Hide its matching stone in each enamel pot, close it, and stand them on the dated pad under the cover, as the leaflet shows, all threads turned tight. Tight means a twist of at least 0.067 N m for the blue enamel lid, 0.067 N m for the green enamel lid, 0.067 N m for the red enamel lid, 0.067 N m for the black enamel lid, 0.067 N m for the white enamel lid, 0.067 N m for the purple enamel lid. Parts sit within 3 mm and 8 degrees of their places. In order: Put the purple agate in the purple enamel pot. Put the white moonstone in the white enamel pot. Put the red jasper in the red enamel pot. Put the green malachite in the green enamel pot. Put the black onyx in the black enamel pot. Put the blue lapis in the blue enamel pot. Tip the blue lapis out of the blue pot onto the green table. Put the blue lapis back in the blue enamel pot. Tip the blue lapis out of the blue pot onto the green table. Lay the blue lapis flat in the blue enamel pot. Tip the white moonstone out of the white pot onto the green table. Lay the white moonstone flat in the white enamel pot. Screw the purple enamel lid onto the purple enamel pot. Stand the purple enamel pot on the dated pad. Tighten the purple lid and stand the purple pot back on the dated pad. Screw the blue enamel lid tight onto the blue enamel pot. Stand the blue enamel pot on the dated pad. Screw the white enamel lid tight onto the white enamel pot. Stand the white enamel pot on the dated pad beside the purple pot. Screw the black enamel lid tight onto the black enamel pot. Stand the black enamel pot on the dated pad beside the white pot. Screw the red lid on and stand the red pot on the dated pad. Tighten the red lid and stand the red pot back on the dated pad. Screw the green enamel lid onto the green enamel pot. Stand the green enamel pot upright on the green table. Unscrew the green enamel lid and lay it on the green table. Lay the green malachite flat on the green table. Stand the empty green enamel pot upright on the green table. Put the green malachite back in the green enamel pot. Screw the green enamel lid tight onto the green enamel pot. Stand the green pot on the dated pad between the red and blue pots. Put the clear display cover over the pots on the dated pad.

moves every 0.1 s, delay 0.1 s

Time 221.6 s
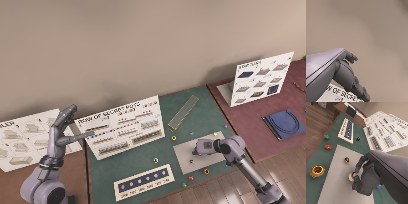C560 R566710288500600500400500510001t515534609i522554610m505545563r488542556l472539551e612637215 L435617299573513567562528427096t515512623i526395624m505394625r484394622l460398603e436651177 E483560

R500501500
hold
hold
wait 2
Rt501504498i500496498
Rt501500500i500499500
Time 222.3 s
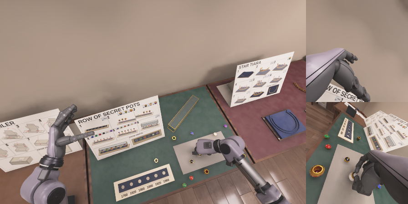C560 R566711288500600500400500510001t515534609i522554610m505545563r488542556l472539551e612637215 L435617299573513567562528427096t515512623i526395624m505394625r484394622l460398603e436651177 E483560

Rt500499500i500501500
hold
Rt500498500i500502500
Rt500498500i500502500
Rt500494501i501505500m500500501
